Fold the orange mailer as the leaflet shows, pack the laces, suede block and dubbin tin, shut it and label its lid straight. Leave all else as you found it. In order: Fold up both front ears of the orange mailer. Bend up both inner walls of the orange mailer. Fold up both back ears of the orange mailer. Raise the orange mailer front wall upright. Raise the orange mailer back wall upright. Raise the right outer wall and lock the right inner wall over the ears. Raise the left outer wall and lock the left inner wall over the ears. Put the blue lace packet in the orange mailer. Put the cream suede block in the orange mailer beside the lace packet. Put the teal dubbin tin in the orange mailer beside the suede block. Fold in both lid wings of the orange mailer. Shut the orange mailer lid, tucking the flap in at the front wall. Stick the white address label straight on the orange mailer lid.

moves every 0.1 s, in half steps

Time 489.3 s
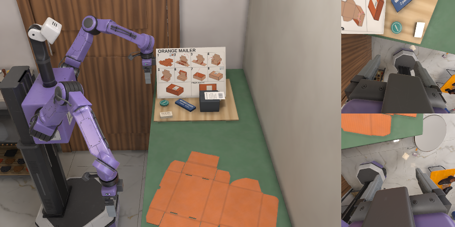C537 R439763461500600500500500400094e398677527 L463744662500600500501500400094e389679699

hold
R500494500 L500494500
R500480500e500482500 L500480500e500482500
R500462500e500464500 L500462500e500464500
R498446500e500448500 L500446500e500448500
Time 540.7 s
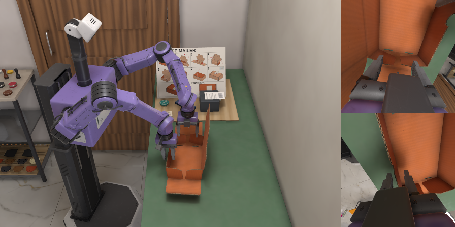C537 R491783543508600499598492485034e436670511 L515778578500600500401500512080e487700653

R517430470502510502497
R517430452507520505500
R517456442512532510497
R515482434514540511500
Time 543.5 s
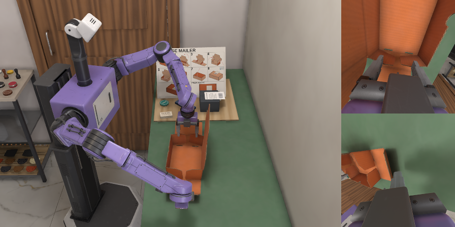C537 R506782480505586551492552415000e432697475 L514778578500600500401500512080e487700653

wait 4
R502502502
hold
hold
R504534520516500499500
R506562542530500498500
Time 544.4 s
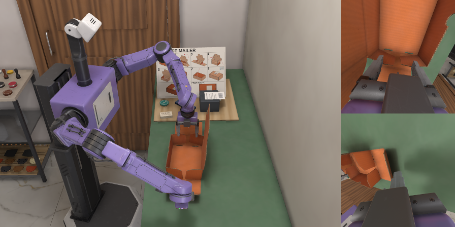C537 R506783481506585553492553416000e433698475 L514778578500600500401500512080e487700653

R507568568534500497500
R510546584532500496500
R509512578528500497500
R506488560526500497520
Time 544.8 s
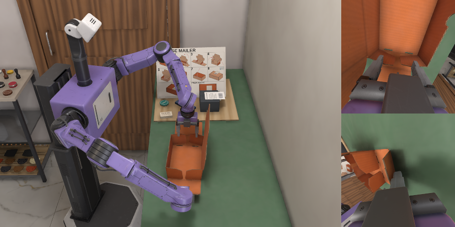C537 R507792493507573568493568427000e435707474 L514778578500600500401500512080e487700653

R506476540524500497500
R504474530524500497540
R505478527522500500530
R505482526520500500524
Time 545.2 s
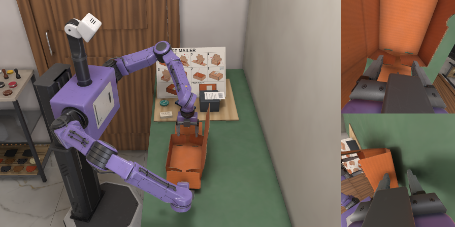C537 R508788498508565576494576435049e434709472 L514778578500600501401500512080e487700653

R505488527516500499500
R504492532512500498504
R504492540504500499500
R506488550498500500500
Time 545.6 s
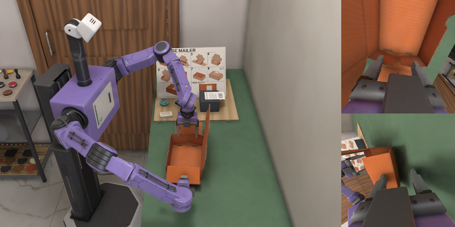C537 R508786503509558581495582443067e434710472 L514778577501600501401500512080e487700653

R507478558486500503500
R508470562478500502500
R508470562470500504500
R508474560466500505500
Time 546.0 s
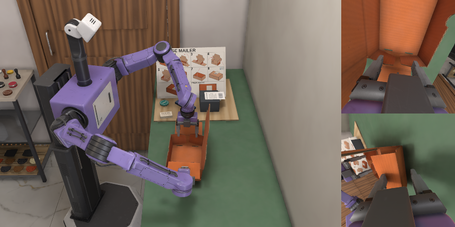C537 R509781513508565575494576435067e434701475 L514778577501600500401500512080e487700653

R507484554462500505500
R507492547458500504497
R506498540456498505500
R507502533454498505492
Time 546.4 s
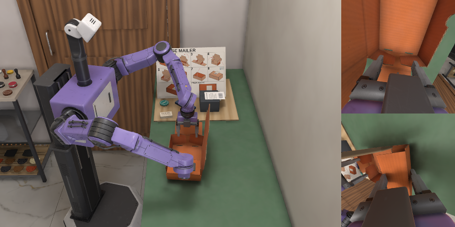C537 R510779521506581559492559420065e437689485 L514778577500600500401500512080e487700653

R505510526452500505500
R504514518452500503495
R504520509452500503500
R503526504452500503494
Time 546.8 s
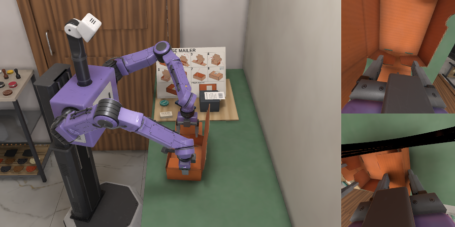C537 R510780524504594535490535407053e440680500 L514778577500600500401500512080e487700653

R502530500455502497500
R503532493457502488494
R502532489463504477500
R502532489468502472500
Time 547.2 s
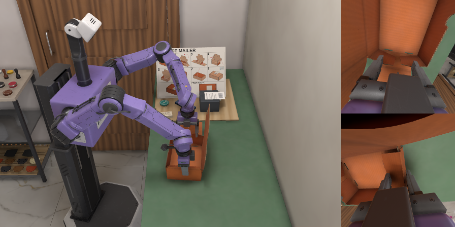C537 R510785524509599511490512401042e442676515 L514778578500600500401500512080e487700653

R500524492479502476500
hold
hold
hold
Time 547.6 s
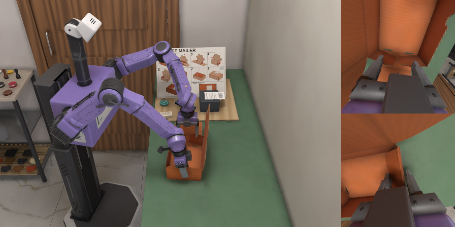C537 R510788523520598502490504401042e441674521 L514778578500600500401500512080e487700653

hold
hold
R503508495496500491495 L502518500
R504512491492500479491 L502518500498500500487
R504514487490500469500
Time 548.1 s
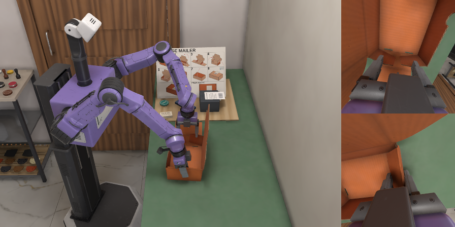C537 R510788523524597500490503401033e441673523 L514778578500600500401500512080e487700653

R504516487487500466493
R506514487487500464495 L502516500500500502500
R504516489487500468500
R504512491491500475500
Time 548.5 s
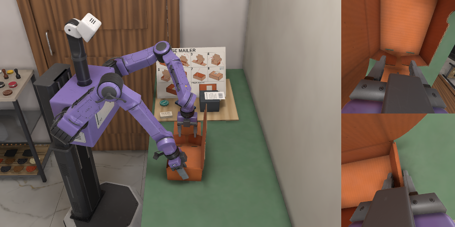C537 R511790521543590494490498401029e439672529 L514778578501600500401501512067e487700653

R503508493
hold
hold
hold
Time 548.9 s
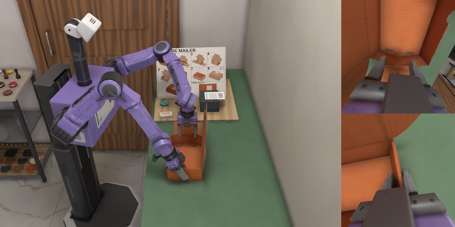C537 R511790521549587492490497401029e439672531 L514778578501600500401501512067e487700653

hold
Re500500492
Re500500488
Re501500485
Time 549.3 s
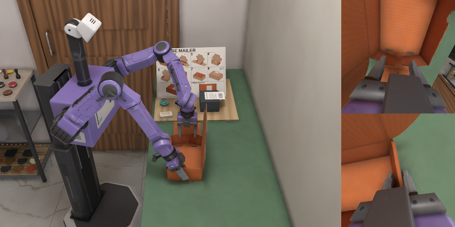C537 R511790521549587492490497401029e439672531 L514778578501600500401501512067e487700653

Re501500484
Re500500480
Re500500471
Re502500457
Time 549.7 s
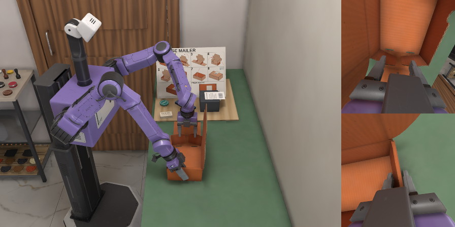C537 R511791521549587492490497401029e439672531 L514778578501600500401501512067e487700653

Re501500434
Re500502406
R499504496499500504497e498510378
R495506495497500507504e497518382
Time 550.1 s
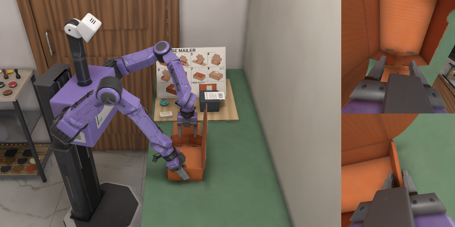C537 R511790520550586492489497401027e439673518 L514778578501600500401501512067e487700653

R496508493493500505500e500516431
R498510492488500502504
R500514492488500502500
R503518495490500502490
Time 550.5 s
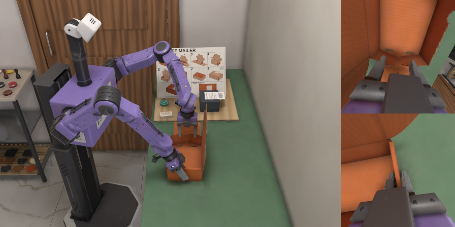C537 R511791519548587490490494401020e439675509 L514778577501600500401501512067e487700653

R504524497492500502490
R504528497494500501504
R504532497
hold
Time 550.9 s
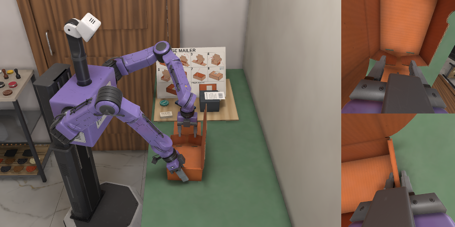C537 R510793519547587489491492401020e440676510 L514778578501600500401501512067e487700653

R504504499500500500500 L504502499500500500500
hold
hold
hold
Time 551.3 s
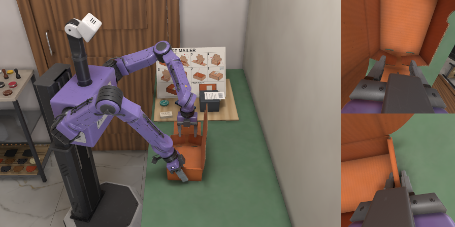C537 R510793519546588489491493401020e440675510 L514778578501600500401501512067e487700653

hold
hold
R506506499 L504506497
R507516496495500497500 L505514497500500502500
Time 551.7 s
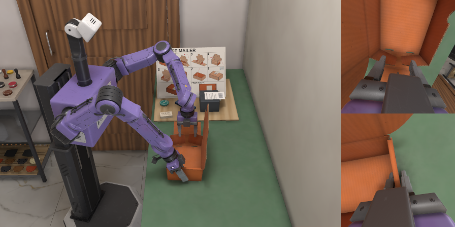C537 R510793519546588489491492401020e440675510 L514778578501600500401501512067e487699653

R509526496493502495500 L505520497
R509532496 L506522499
R507536496
R507538496
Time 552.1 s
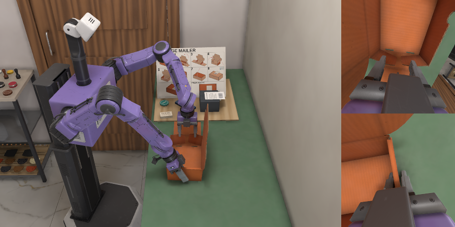C537 R510793519547587488490491401020e441676511 L514778578501600499401501512067e487700653

R507538496493500497500
R507538496
R507538496
R508538498
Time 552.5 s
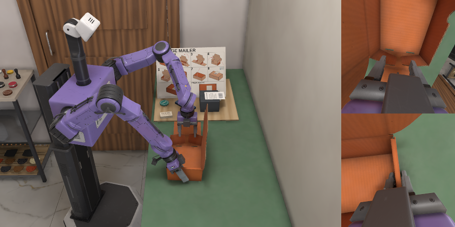C537 R511793519548587487496487401021e442676513 L514778578501600500401501512066e487700653

R506538499502514498503
R506538501504514497500
R507538503504514497506
hold
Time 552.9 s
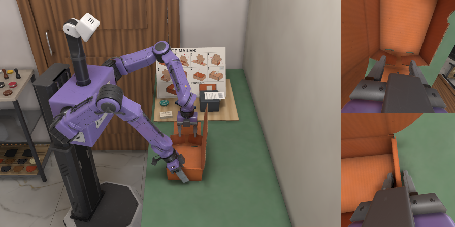C537 R511793519548587487496487401029e442676513 L514778578501600500401501512066e487700653

hold
R507532503509514496500
R507524505515514495500
R507518505520514496500
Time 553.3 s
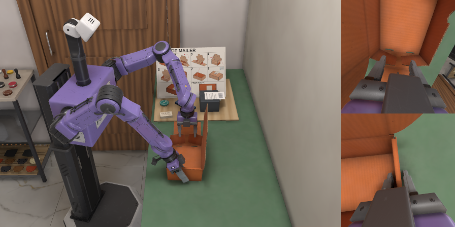C537 R511793520548587490496490401029e441676511 L514778578501600500401501512066e487700653

R507514503520514496483
R508514500
R508514500507510496500
hold
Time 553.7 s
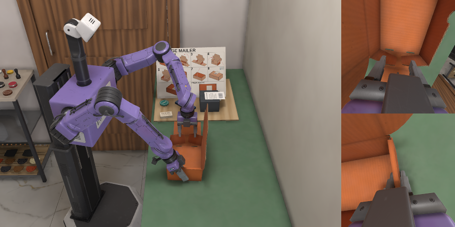C537 R511793520548588494491498400015e440676509 L514778578501600500401501512066e487700653

hold
hold
R510504500495496497515 L505522495
R512494498491494498500 L505522493
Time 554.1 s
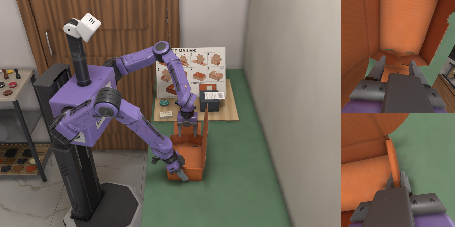C537 R510793520548588495490500400026e440676508 L514778578501600500401501512066e487700653

R512492498 L502522491
R512492498 L500522490501500504490
L498522492
hold
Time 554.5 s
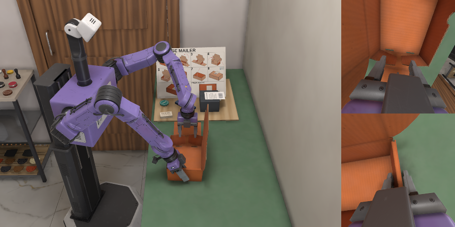C537 R511792520548587493492497400030e439675510 L514778576501600501401501512066e487699651

hold
L500522498498502502500
hold
R504502499
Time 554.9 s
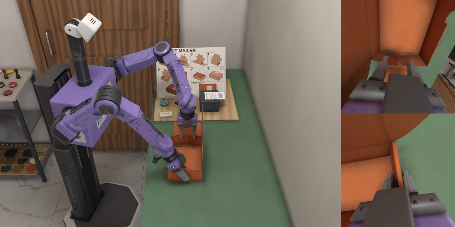C537 R512791520549587493492496400030e439675509 L514779576500600500401500512055e487700651

hold
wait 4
R504504497
hold
hold
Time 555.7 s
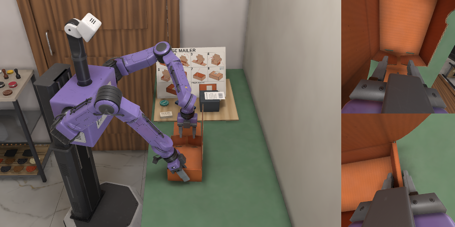C537 R512791520549587493492496400030e440675510 L514779576500600500401500512055e487700651

R502504498
R503504493496500499494
R503504485492498500500
R505506483490498500496
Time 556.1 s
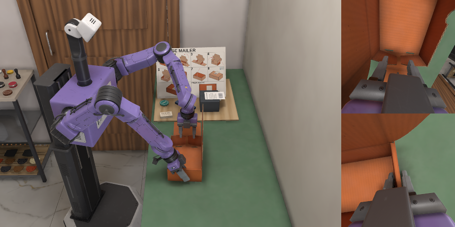C537 R512792518549587491493494400020e440675510 L514779576500600500401500512055e487700651

R505510483490500502500
R504516489492500502500
R503522493
R503526493
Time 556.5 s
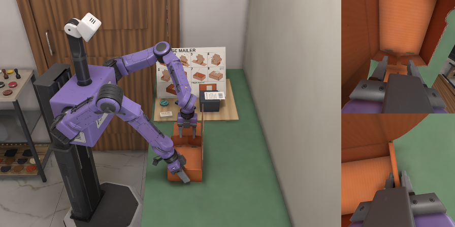C537 R512793517548587488493490401020e441675512 L514779576500600500401500512055e487700651

R503530495
R503532495498500498500
R505534495
R505536495
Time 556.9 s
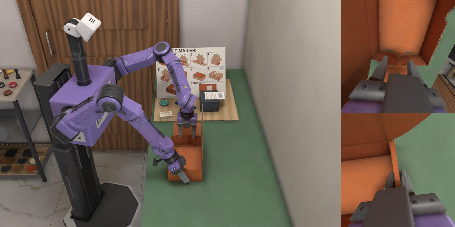C537 R512793517548587487496488401020e442676513 L514779576500600500401500512055e487700651

R505538495
hold
R503540495
R503540495506514499500
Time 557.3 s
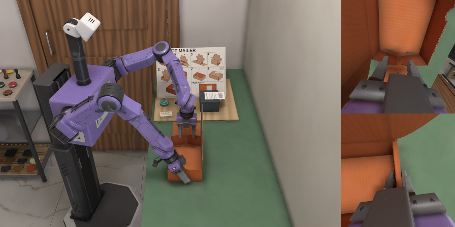C537 R512793517549586487500485401022e442676514 L513779577501600500401501512055e487700651

R504540497
R504540499508516498503
hold
R504540499510516498504
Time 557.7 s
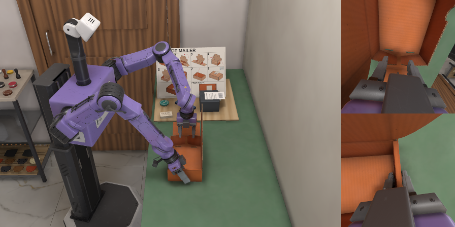C537 R512793517549586486500484401027e442676515 L513779577501600500401501512055e487700651

hold
R504536501514516497500
R505530503520516496500
R505524503524518497500
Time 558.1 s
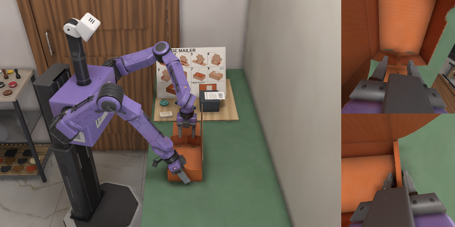C537 R512793518549587489501487401029e442676514 L513779577501600500401500512055e487700651

R504516501526518497500
R504514501524516497483
hold
hold
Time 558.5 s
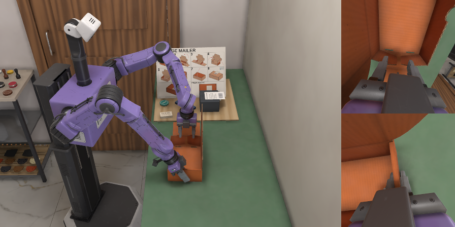C537 R512793518548587496495498400014e441676511 L514779577500600500401500512055e487700652

hold
hold
hold
L505510493
L504504489
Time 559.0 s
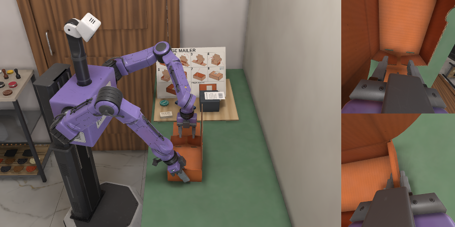C537 R512793518548587496493500400014e440676509 L514779576500600500401500512055e487700651

L505498485
L504490489
L502482510
L498476531
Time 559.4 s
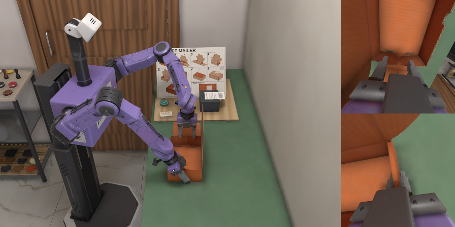C537 R512793518548587496493500400014e440676509 L514778575500600500401500512056e487699651

L498484531e493494536
L500492518
hold
hold
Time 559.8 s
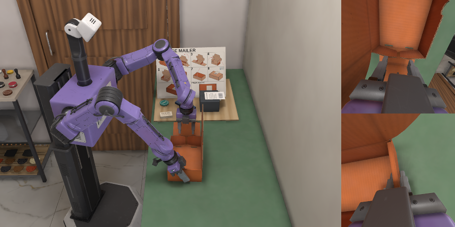C537 R512793518548587496493500400014e440676509 L513775580500600500401500512056e486698655

hold
hold
hold
L505504497
L507506496
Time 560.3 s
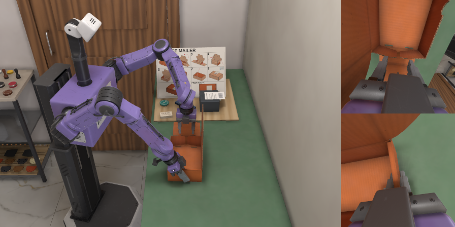C537 R512793518548587496493500400014e440676509 L513775580500600500401500512056e486698655

hold
hold
hold
L501506516500492500503
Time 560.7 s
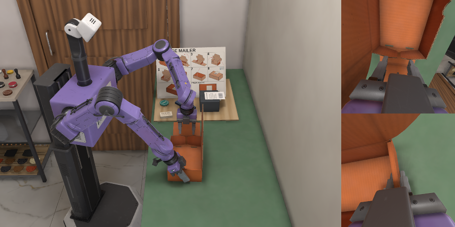C537 R512793518548587496493500400014e440676509 L513775580500600500401500512057e486698655

L500514531500486500500
L500530533500486500500
L502544518
L501540484
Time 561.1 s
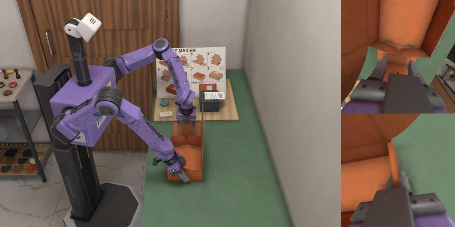C537 R512793518548587496493500400014e440676509 L513780584500600500400500506059e486699659

L500528451e514518456
L498514429
L498506427
L499502443
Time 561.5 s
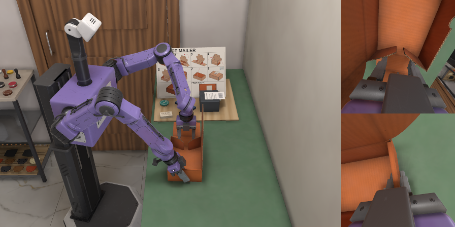C537 R512793518548587496493500400014e440676509 L513782574500600500400500506059e488701650

L500502471
L502502512
L505500548
L509486574500500500497e488492574
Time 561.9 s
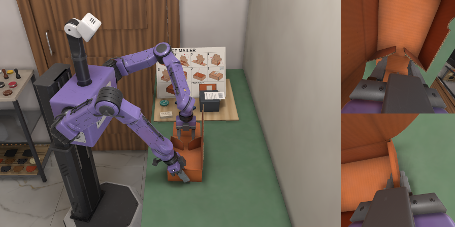C537 R512793518548587496493500400014e440676509 L512782576500600500400500505058e487700650

L508474580e483486579
L507474558e485490560
hold
hold
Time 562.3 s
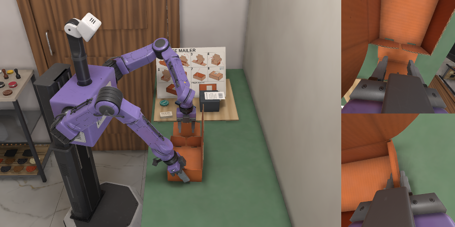C537 R512793518548587496493500400014e440676509 L513778586500600500400500506056e485699660

L502500500
L502502498500500500503
hold
hold
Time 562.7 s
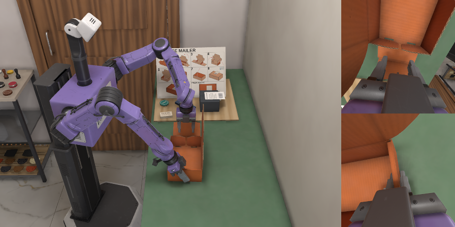C537 R512793518548587496493500400014e440676509 L513778586500600500400501506059e485699661

L504502499
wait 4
R508508498500500498496 L503498514499494504500
R507502496500498498505 L502492530497484507500
R505500497500500498500 L502486553494472509500
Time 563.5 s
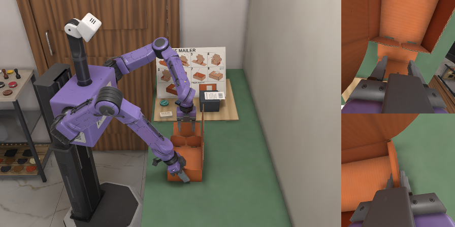C537 R512793518548588496493500400014e440676509 L513777588499600499400499502059e484698663

R505500497499502496500 L503482567490464512493
R504500499499506496500 L503484567489458514500
R502500500499508496500 L505488556487456515494e474512566
R500500500500510498500 L506494542489454514500
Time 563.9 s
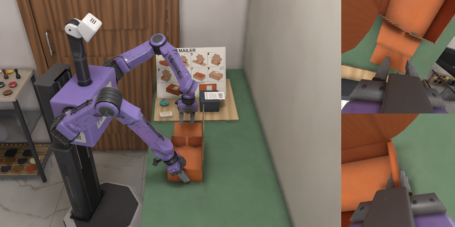C537 R512793518549587495491499400013e440676508 L514775598493599492402491481046e480698674

R500502500500510498500 L509496533489454516493
R500502500500508498500 L511498526489454516500
R500502500500506498500 L513498524489456514492
L512500520489456514500
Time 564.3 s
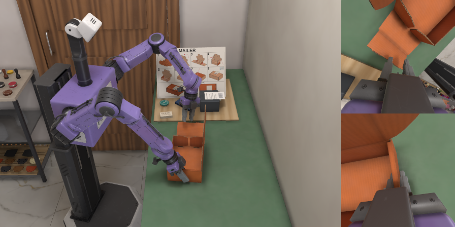C537 R511793518548587493486499401013e440676508 L515774603487598483412481457031e477700680

R502502502500502498508 L512500518489454514493
R502508502500502498500 L514500518489454514500
R504514501 L515500515489454514492e485518529
R504516501 L515500515489454514500e487520527
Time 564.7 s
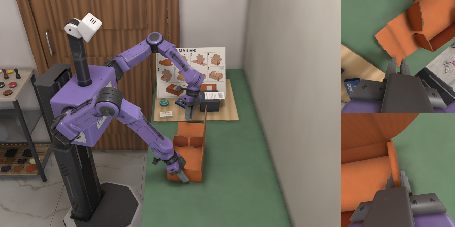C537 R511793518548588493485500401014e440676509 L517774606486595474425472440016e475701685

L515502515487454517494e485518527
L517504515489456516500
L520506516489456514500
L519508515489456514500
